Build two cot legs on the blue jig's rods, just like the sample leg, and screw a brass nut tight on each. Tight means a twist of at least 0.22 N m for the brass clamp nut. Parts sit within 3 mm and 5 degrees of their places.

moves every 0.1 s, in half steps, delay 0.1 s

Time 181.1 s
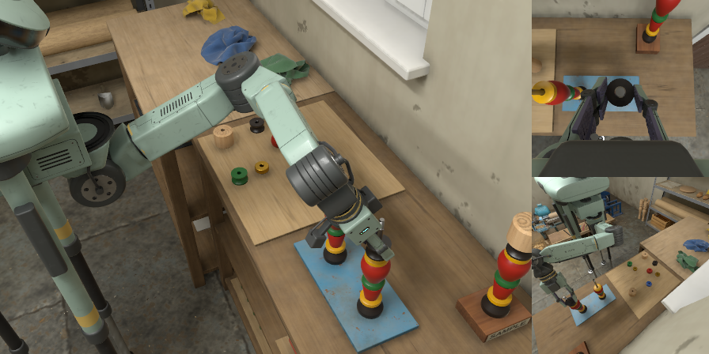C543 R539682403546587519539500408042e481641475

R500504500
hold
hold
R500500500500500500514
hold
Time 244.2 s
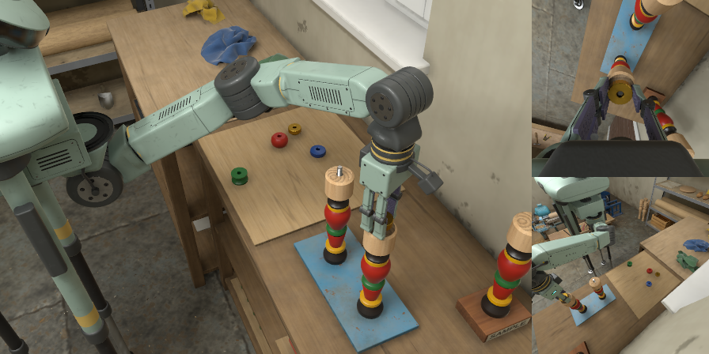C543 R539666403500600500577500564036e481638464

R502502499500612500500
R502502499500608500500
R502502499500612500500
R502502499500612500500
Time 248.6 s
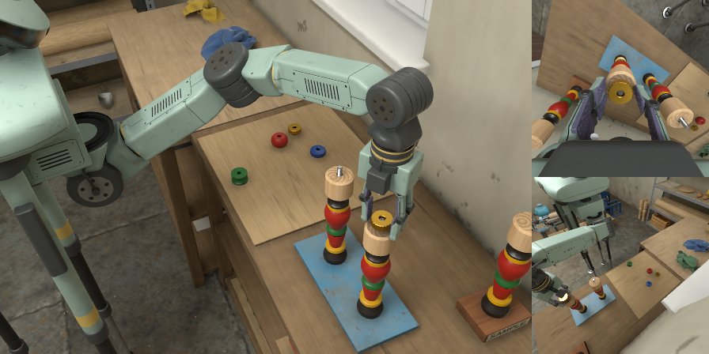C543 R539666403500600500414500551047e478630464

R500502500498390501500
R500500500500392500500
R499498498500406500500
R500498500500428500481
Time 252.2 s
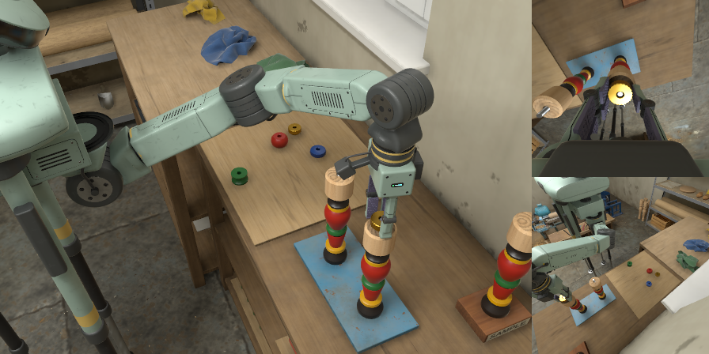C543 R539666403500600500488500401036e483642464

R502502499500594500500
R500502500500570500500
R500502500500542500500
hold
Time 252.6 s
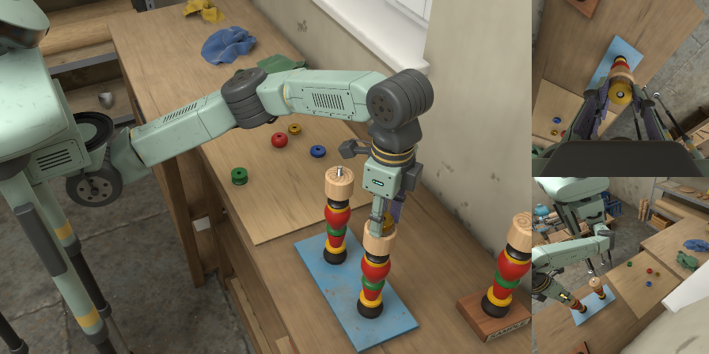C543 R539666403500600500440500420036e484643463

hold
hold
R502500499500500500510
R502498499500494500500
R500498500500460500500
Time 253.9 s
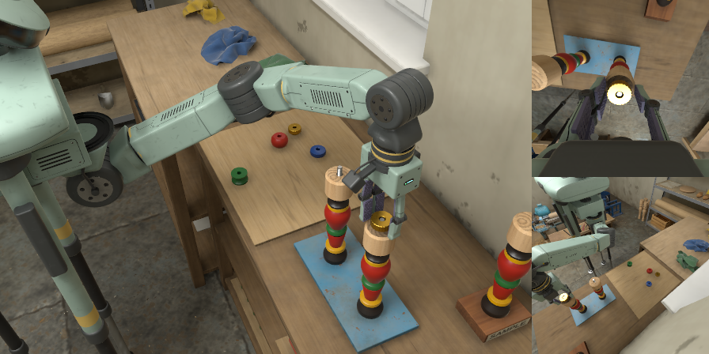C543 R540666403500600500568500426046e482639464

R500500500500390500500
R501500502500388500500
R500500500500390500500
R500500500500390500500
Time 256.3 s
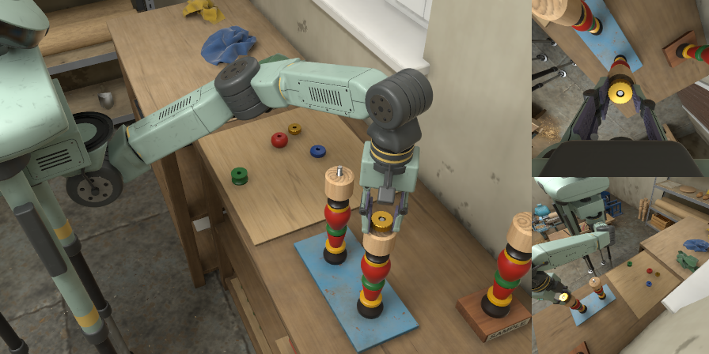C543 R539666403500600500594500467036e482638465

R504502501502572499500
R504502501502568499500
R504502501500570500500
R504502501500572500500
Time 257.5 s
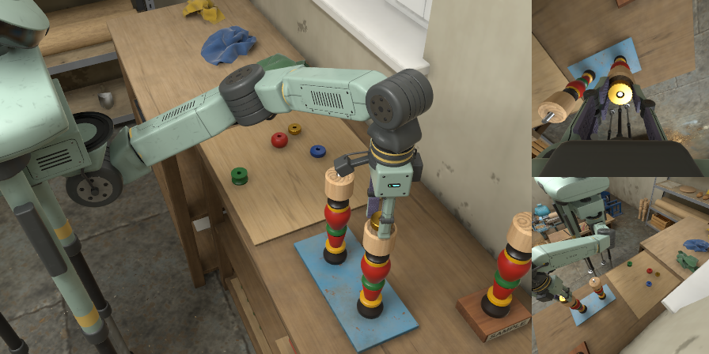C543 R539666403500600500499500400036e483641464

hold
hold
hold
R500498500
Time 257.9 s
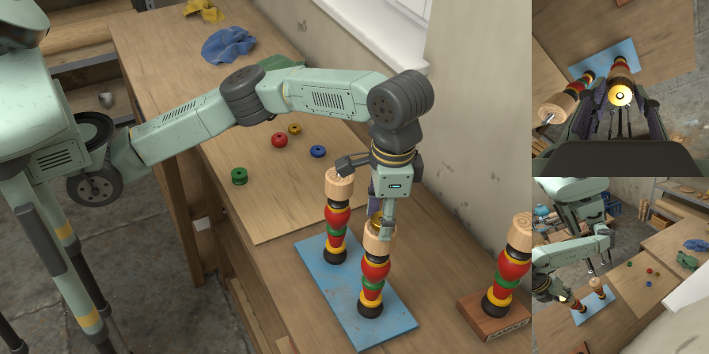C543 R540666403500600500498500400046e483641464

hold
hold
R500484500
R499466503
R497450510500498500500
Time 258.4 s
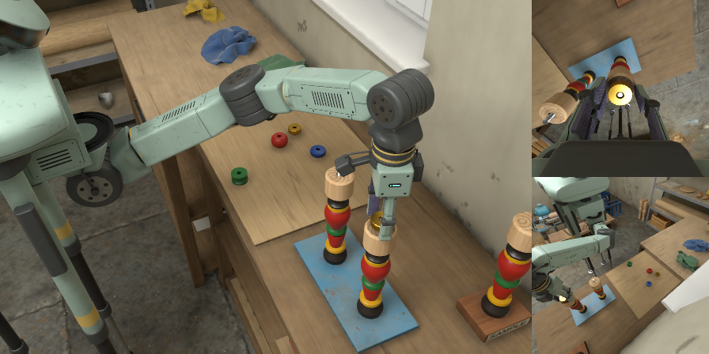C543 R540665403500600500498500400046e483641463

R495446523500494500500
R490462550500486500500e483474536
R485486577500478500500e480486575
R482498600500472500500
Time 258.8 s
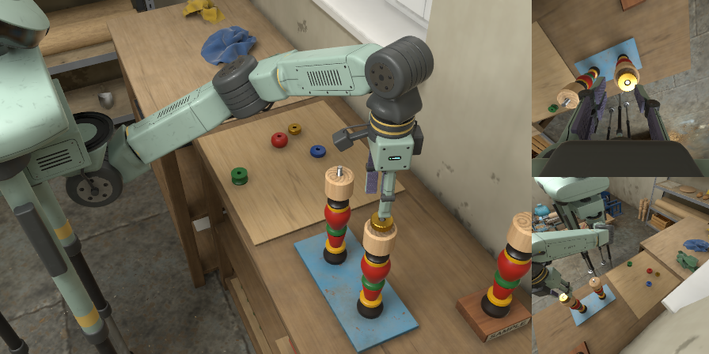C543 R538655411500600500505500400046e479634470

R480502607500470500500
R478506607501470502500
R479508609501470502500
R479512609501470502500
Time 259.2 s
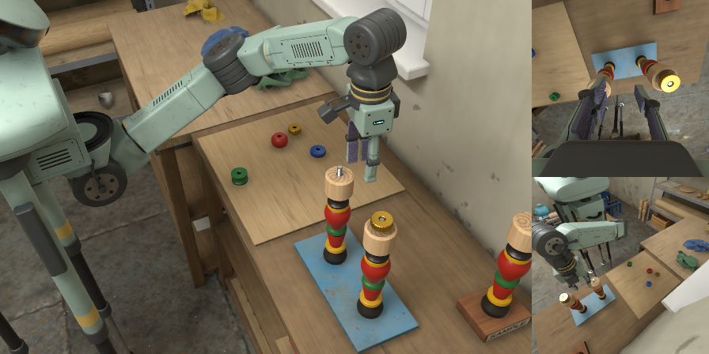C543 R534655430501600500524500403046e474635485

R479514609501470502503
R478518607501470502500
R479520605500472500500
R481522602500472500500e442504565
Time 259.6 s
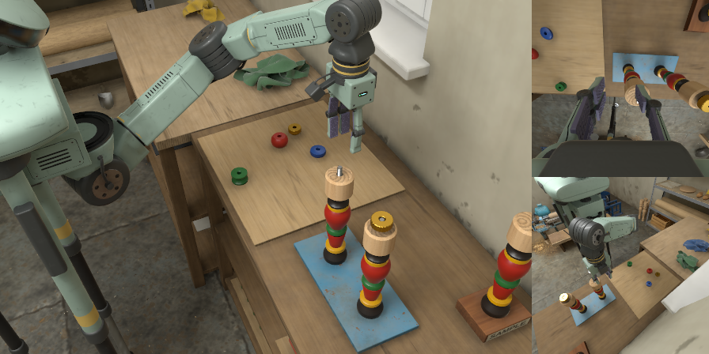C543 R528659456501600500547500412049e461638507

R481526604501470502500e434492559
R481530602501472502500e437502556
R481532602501472502500e444514551
R481534602500472500500
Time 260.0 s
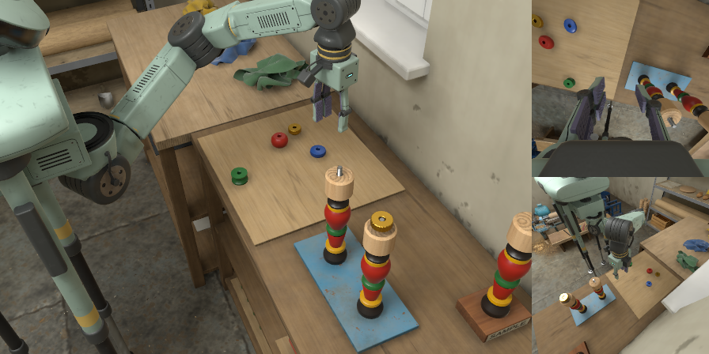C543 R524664475501600500563500422049e451638516

R481532602500472500500
R480530600501472502500
R479532603501472502500
R481534602500472500500
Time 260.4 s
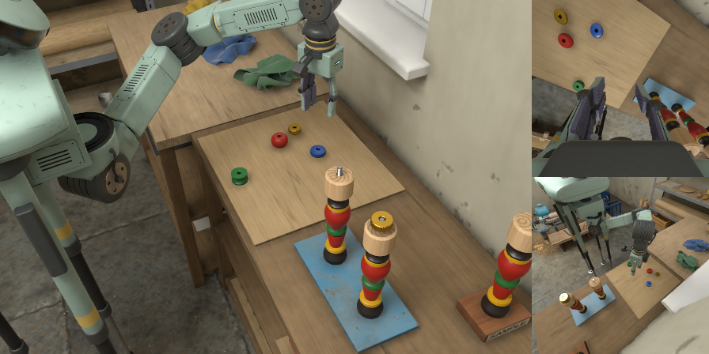C543 R518672500500600500580500439049e437643527

R481534602500472500500
R480532600500472500500
R481532602502472499500e455492516
R480532600502472499500e459486510
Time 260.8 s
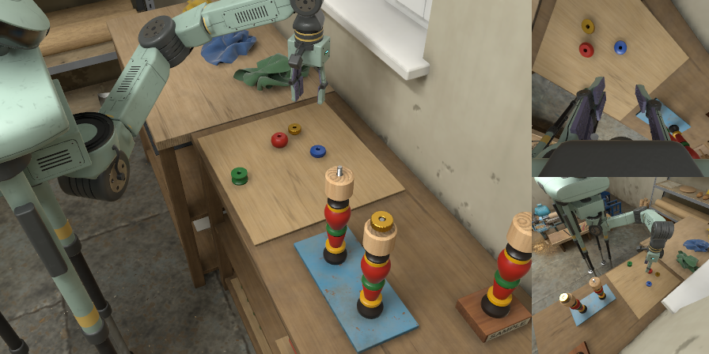C543 R514679522500600499591499458049e427646532

R480534600503472501500
R482548593500474500500
R484562586500476500500
R486576570502480499500
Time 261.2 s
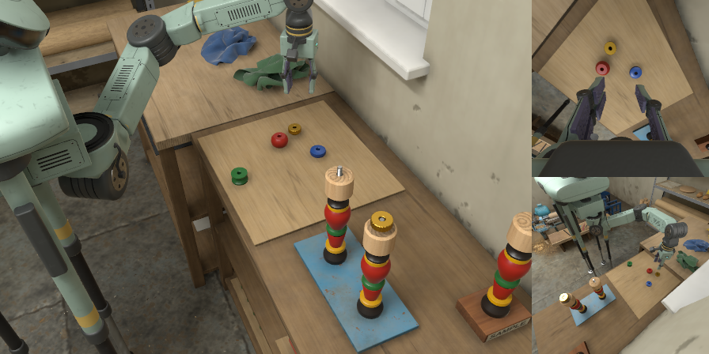C543 R509688543500600499597500477049e421649535

R489590555502484499500
R493596534500490500500
R495598521500494500500
R499576509502498499500
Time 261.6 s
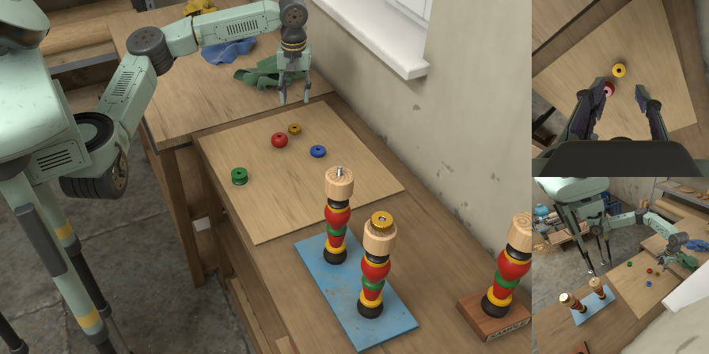C543 R507705553500600499599500486049e419657537

R501548502
R500520500
hold
hold
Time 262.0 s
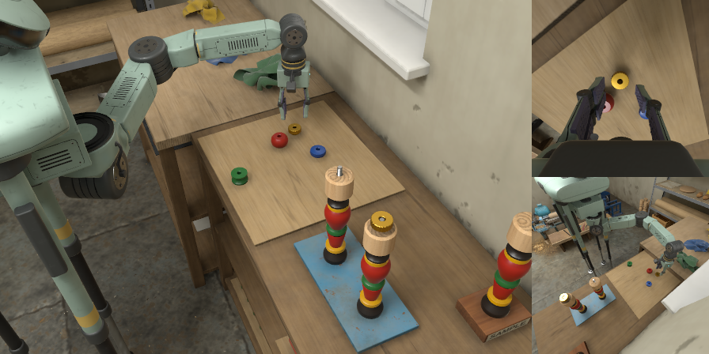C543 R507717554500600500599500487049e418663539

hold
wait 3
R499516498
R499532498
R499550498
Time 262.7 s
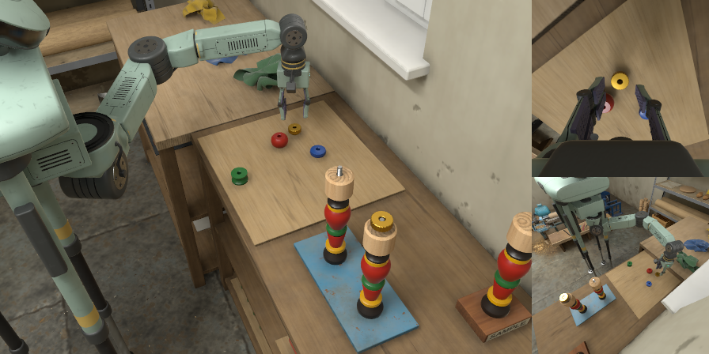C543 R507719554500600500599500487049e418664539

R497558499
R497548499
R500528500500500500478
R500514500
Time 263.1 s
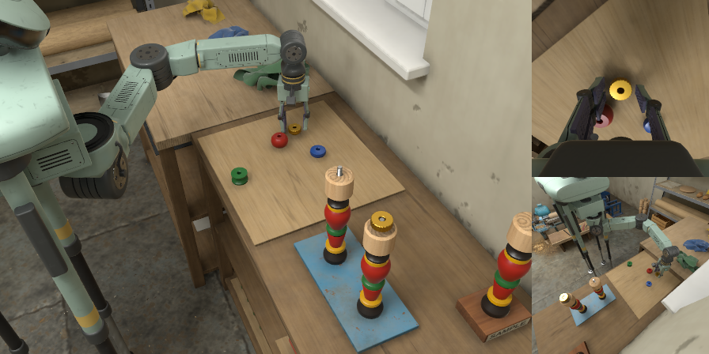C543 R506729554500600500599500487049e417669540

R500506500
R500502500
hold
hold
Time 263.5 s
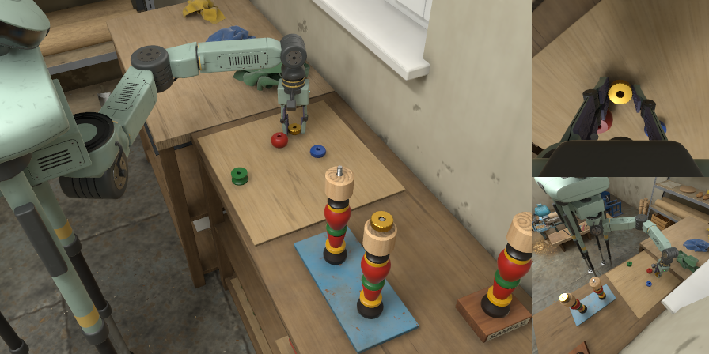C543 R507730554500600500599500487037e417669540

hold
hold
R500484500
R499464498500498500500
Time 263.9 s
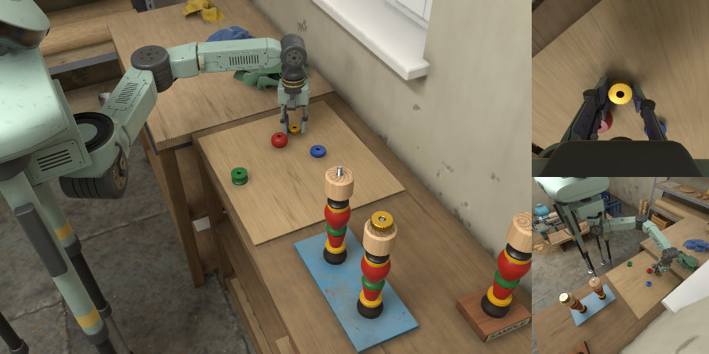C543 R506730554500600500599500487036e417669539

R500438489500490500500
R503426480500482500500
R506436468500474500500
R506458462500466500500
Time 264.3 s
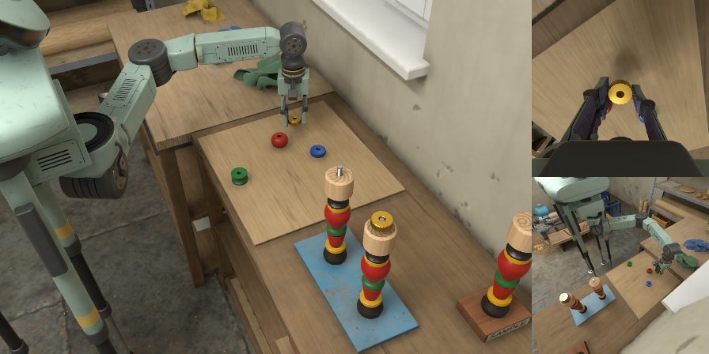C543 R507719552500600500600500494036e417663539

R506472458500462500500
R506474456500462500500
R506472456500462500500
R506474458498462501500
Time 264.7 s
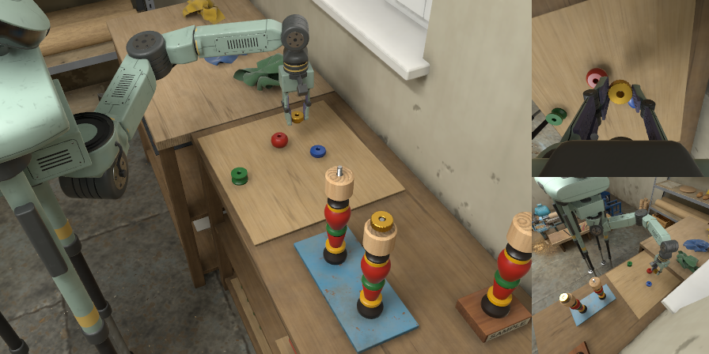C543 R508712543500600501598500521036e418658538

R506474458498462501500
R506474458500462500500
R506474458500464500500
R506474458500464500500
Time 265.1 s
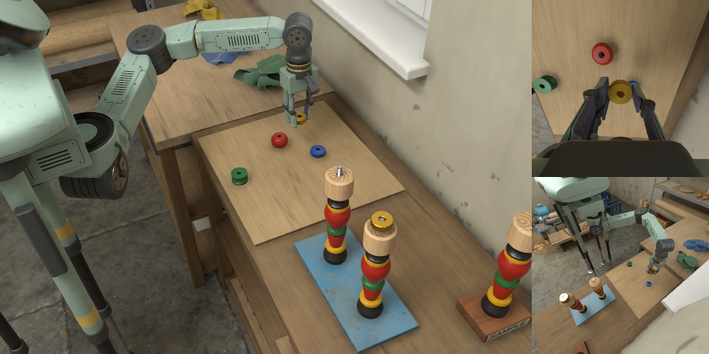C543 R510706534500600500588500548036e420654537

R506474456500462500500
R506474456500462500500
R506474458497462499500
R506474458497462499500
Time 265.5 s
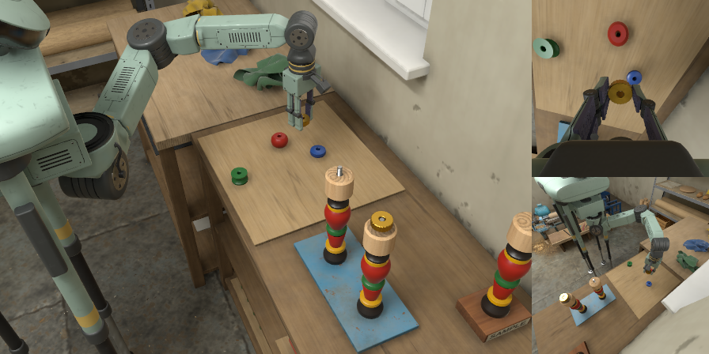C543 R511701524500600501571500570036e422649535

R506474458500462500500
R506472456500462500500
R506474458500462500500
R504474458500464500500
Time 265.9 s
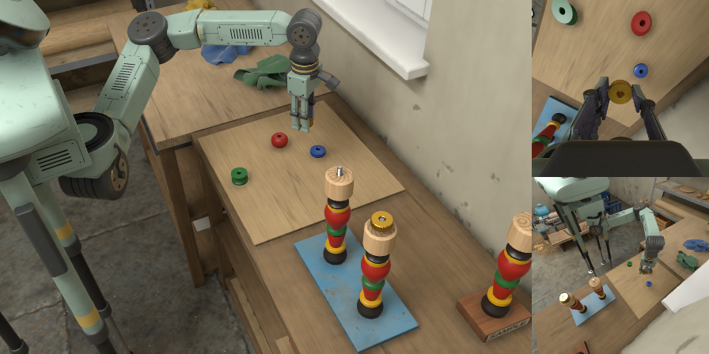C543 R513694514500600500545500589036e425642531

R506474458500464500500e516488490
R506474456498462501500e521504495
R506476458498462501500e521500493
R506476458500462500500
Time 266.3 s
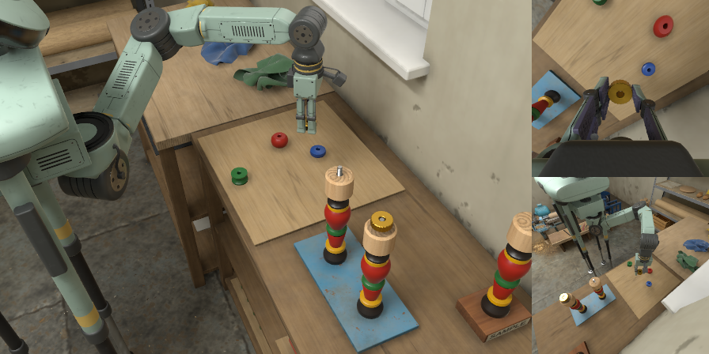C543 R514690506500600500522500598036e428641530

R506474458500462500500
R504474458500462500500e519490487
R506474458500464500500e524502490
R506474458500464500500e523492486
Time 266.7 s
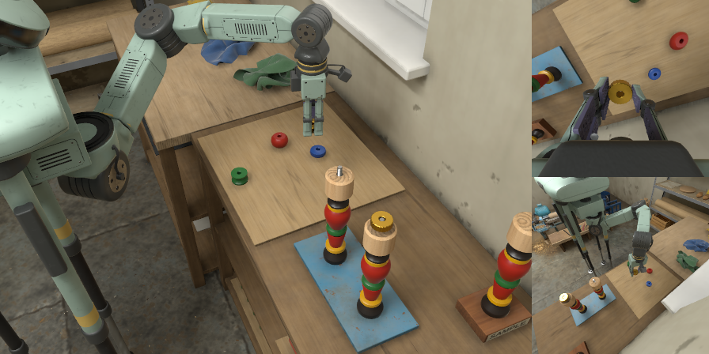C543 R516684496500600500494500600036e432638527

R506474458500462500500
R504474458500462500500e520488485
R506474456498462501500e525502487
R506476458498462501500e524494483
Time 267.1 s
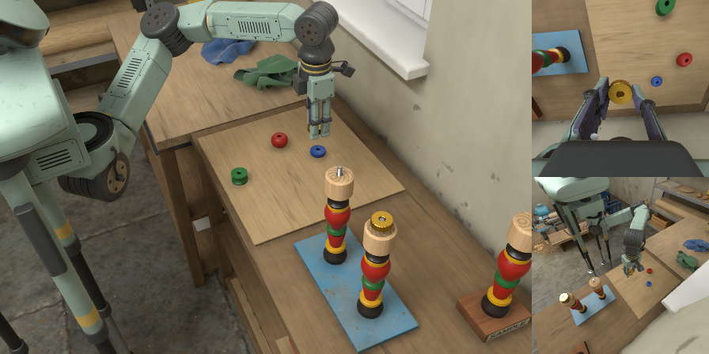C543 R517679487500600500466500594036e436635524

R506474458500464500500e517478477
R504472458500464500500e521486480
R504474458500462500500e526498483
R506476458500462500500e524492479
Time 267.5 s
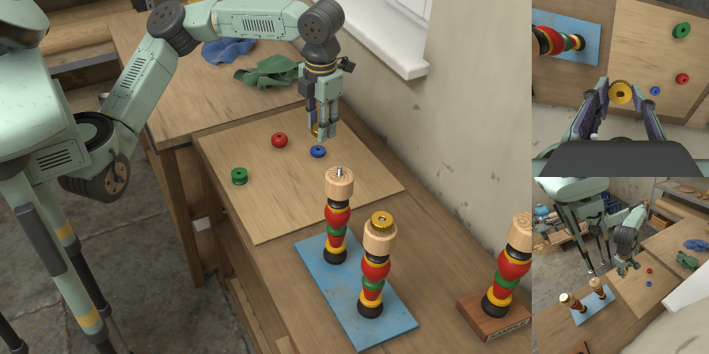C543 R519672477500600500439500579036e443633519

R508474457500462500500e524490477
R506474456500462500500e528498477
R506476458500462500500e524494477
R506476458500464500500e518482473
